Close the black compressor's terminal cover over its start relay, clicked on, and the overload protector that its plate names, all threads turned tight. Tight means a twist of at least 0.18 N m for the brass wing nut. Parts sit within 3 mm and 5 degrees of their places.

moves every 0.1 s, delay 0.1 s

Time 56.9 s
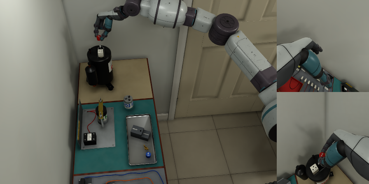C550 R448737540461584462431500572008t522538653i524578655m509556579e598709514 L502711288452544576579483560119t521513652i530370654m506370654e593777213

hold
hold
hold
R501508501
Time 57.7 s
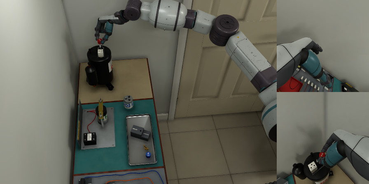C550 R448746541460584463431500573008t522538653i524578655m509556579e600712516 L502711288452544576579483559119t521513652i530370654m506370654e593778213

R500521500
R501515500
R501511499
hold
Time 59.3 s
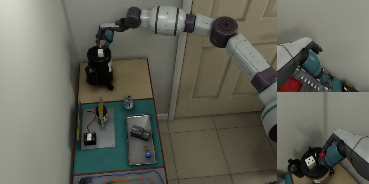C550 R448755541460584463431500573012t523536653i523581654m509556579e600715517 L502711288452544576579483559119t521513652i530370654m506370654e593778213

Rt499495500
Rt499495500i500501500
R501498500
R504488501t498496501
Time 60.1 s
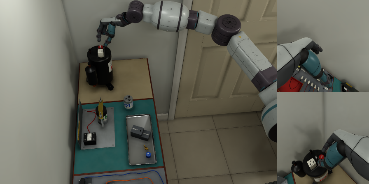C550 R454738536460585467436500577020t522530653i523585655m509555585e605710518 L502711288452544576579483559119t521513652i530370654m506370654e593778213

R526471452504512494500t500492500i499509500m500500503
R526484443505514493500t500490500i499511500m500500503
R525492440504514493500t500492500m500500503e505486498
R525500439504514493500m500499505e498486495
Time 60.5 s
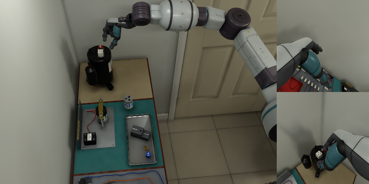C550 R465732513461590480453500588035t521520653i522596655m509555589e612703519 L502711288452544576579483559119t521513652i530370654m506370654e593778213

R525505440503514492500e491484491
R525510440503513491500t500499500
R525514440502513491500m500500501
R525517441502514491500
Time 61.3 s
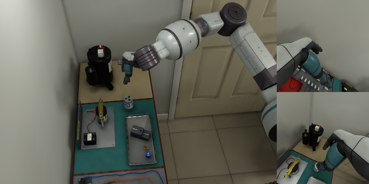C550 R486746466477597498492500600036t521519653i522597655m509554593e597689506 L502711288452544576579483560119t521513652i530370654m506370654e593777213

R522536450500514491500
R521540453500514491500
R520545456499514491500e463505472
R517550462498514491500
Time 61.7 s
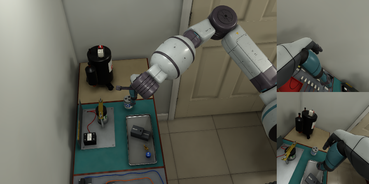C550 R495763447487599502512500599036t521519653i522597655m509554593e582687494 L502711288452544576579483560119t521513652i530370654m506370654e593777213

R514554468498514491500
R511555475498513492500
R508553482498512493500e473523483
R506545489498509494500e479524489
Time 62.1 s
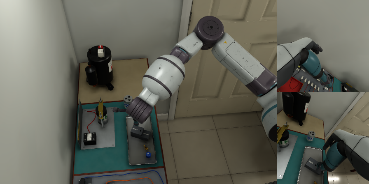C550 R500786437498600501530500595036t521519653i522597655m509554593e569694485 L502711288452544576579483560119t521513652i530370654m506370654e593778213

R503537494498506496500
R502527498499503498500
R501519499
R500509499
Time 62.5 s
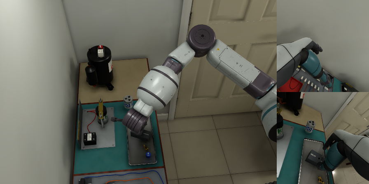C550 R500796436501600500534500594036t521519653i522597655m509554593e565700483 L502711288452544576579483560119t521513652i530370654m506370654e593777213

hold
R500500500
hold
R500501500
R500508500500500501500
R500515500
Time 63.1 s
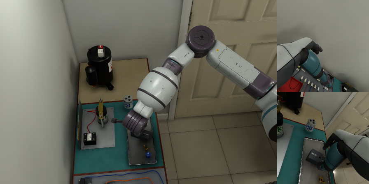C550 R500798436500600500534500594036t521519653i522597655m509554593e564701483 L502711288452544576579483559119t521513652i530370654m506370654e593778213

R500518500
R500515500
R500511500
R500506500
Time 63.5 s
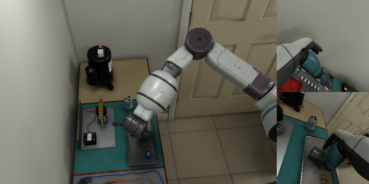C550 R500804436500600500534500594036t521519653i522597655m509554593e563704482 L502711288452544576579483560119t521513652i530370654m506370654e593778213

R501503500
hold
hold
Rt500502500i500498500
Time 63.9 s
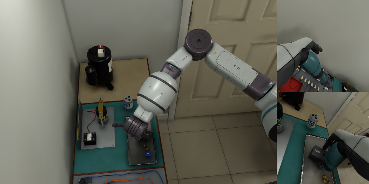C550 R500805436500600500534500594035t521520653i522596655m509554593e563704482 L502711288452544576579483559119t521513652i530370654m506370654e593778213

Rt500505500i500495500
hold
Rt500504500i500495500
Rt500504500i501495500
Rt500504500i501495500
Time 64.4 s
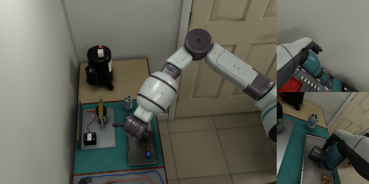C550 R500805436500600500534500594027t521525653i522590655m509554593e563704482 L502711288452544576579483559119t521513652i530370654m506370654e593778213

Rt500504500i501495500
Rt500504500i500495500
Rt500503499i500496499
Rt501510498i501490498m500500497
Rt501517496i502483496m500499496
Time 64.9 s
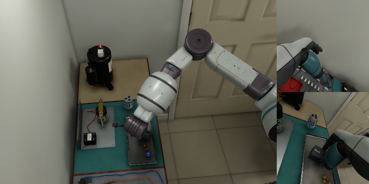C550 R500805436500600500534500594024t522527653i522587655m509554592e563704482 L502711288452544576579483559119t521513652i530370654m506370654e593778213

Rt501518496i502483496
Rt501519496i503482496m500500496
Rm500500496
Rm500500496
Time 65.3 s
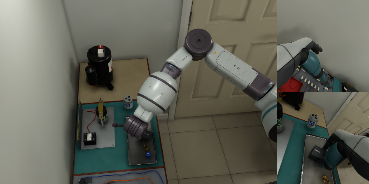C550 R500805436500600500534500594022t521528653i523586655m509554587e563704482 L502711288452544576579483559119t521513652i530370654m506370654e593778213

Rm500500496
hold
R500498500m500500496
R500490500e503498503
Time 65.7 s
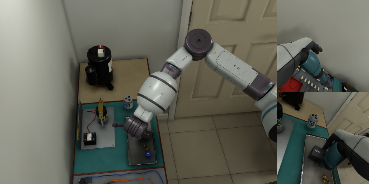C550 R500804436500600500534500594022t521528653i523586655m509554582e563704482 L502711288452544576579483559119t521513652i530370654m506370654e593778213

R500480501t502519496m500501497e506494505
R499467502500498500500e510486506
R497456504500495500500e512480505
R495448508500488500500m500501499e519477511
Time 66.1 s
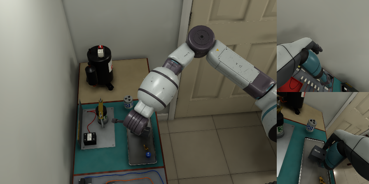C550 R500792437500600500531500595022t521528653i523586655m509555580e567699484 L502711288452544576579483559119t521513652i530370654m506370654e593778213

R492445514500480500500
R490446521500475500500
R487448526500474500500
R484452530500474500500e532491525
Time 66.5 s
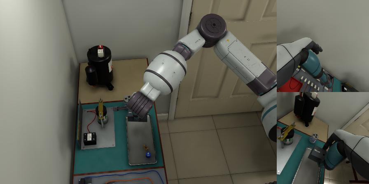C550 R496769445500600499498501600023t521528653i523586655m509556579e579689492 L502711288452544576579483559119t521513652i530370654m506370654e593778213

R481455534500474501500
R479460538500475501500
R478462540500475501500
R477466543500474501500
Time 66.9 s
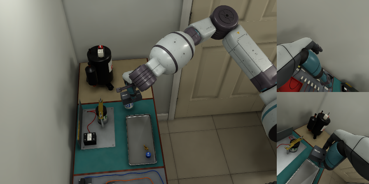C550 R487751460501600499461501592023t521528653i523586655m509556579e591688502 L502711288452544576579483559119t521513652i530370654m506370654e593778213

R475469545500474501500
R474473547500474501500
R473475548500474501500e517515517
R473479549500474501500
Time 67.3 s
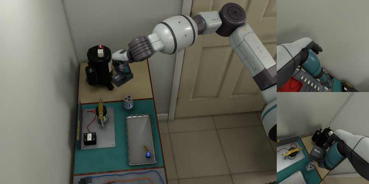C550 R475737483501600500426501567023t521528653i523586655m509556579e600692509 L502711288452544576579483559119t521513652i530370654m506370654e593778213

R472482550500475502500
R471485551499475502500
R471487551499474501500
R471491551500474501500
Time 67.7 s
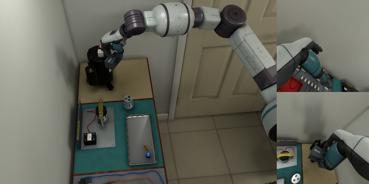C550 R464731504501600500406502535023t521528653i523586655m509556579e601696511 L502711288452544576579483560119t521513652i530370654m506370654e593778213

R470494551500475502500
R473498547500477502500
R475501542500480501500
R478503536500484501500t503518496
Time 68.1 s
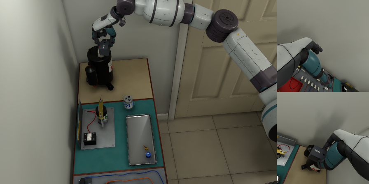C550 R453730524501600499400501503023t521528653i523586655m509556579e589700505 L502711288452544576579483560119t521513652i530370654m506370654e593777213

R481504532500488501500
R485505525500492501500
R489505518
R494503510
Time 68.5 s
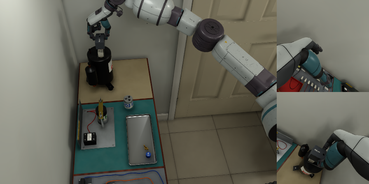C550 R448732533500600498400500494023t522528653i523586655m509556579e573703494 L502711288452544576579483560119t521513652i530370654m506370654e593777213

hold
R500499501
R500499500501500500500
hold
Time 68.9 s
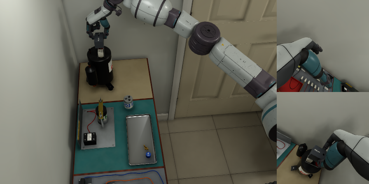C550 R448732534500600499400500494023t522528653i523586655m509556579e572704492 L502711288452544576579483559119t521513652i530370654m506370654e593778213

R500506499501499500500
R500513498501498500500
R501521499501498500500
R500526499
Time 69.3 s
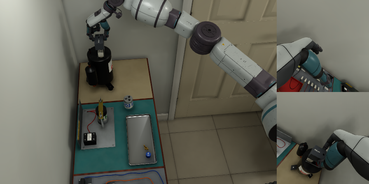C550 R447737533500600501400500492023t522528653i523586655m509556579e574705495 L502711288452544576579483559119t521513652i530370654m506370654e593778213

R501526501
R500521500
R500515500
R500510500
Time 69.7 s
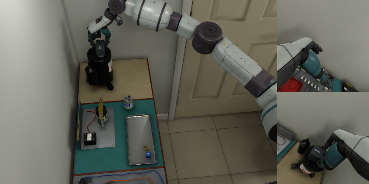C550 R448747533500600501400500491023t522528653i523586655m509556579e577709499 L502711288452544576579483559119t521513652i530370654m506370654e593778213

R500505500499500501500
hold
hold
hold
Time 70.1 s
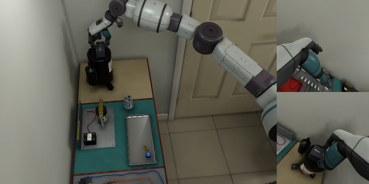C550 R448747533499600500400499491023t522528653i523586655m509556579e578710500 L502711288452544576579483559119t521513652i530370654m506370654e593778213

R500503500
R500507500
R500507500
R500505500t501514498i501486497
Rt500505499i500495499
